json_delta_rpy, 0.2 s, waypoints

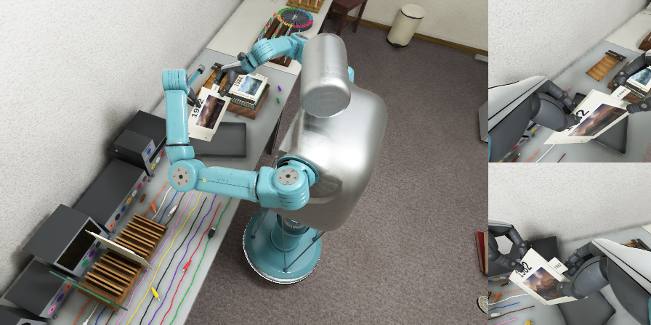R 457 -89 341, 11 69 -72, 87 -41 -26, 22, tips 15 28 124, 24 66 125, 6 66 125. L 505 10 341, -39 -34 -85, -91 28 31, 0, tips 15 -37 124, 24 -51 125, 6 -54 125. Base. Camera 40 640 1110, 21 -52 -83, -90 -44 5

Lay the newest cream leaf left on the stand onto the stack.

{"right": {"position": {"x": 1.2, "y": 7.9, "z": -8.3}, "thumb": {"thumb_x": 0.2, "thumb_y": -0.3, "thumb_z": -0.4}, "index": {"index_x": 0.0, "index_y": 0.1, "index_z": 0.0}, "middle": {"middle_x": 0.0, "middle_y": 0.1, "middle_z": 0.0}}, "left": {"position": {"x": -0.3, "y": 0.1, "z": 0.4}, "rotation": {"roll": -0.1, "pitch": 0.0, "yaw": 0.0}, "thumb": {"thumb_x": 3.9, "thumb_y": -17.1, "thumb_z": -6.0}, "index": {"index_x": -3.5, "index_y": 11.1, "index_z": -5.0}, "middle": {"middle_x": -0.4, "middle_y": 6.3, "middle_z": -3.1}}, "base": {"forward": -0.1, "left": -0.1, "turn_left": 0.0}}
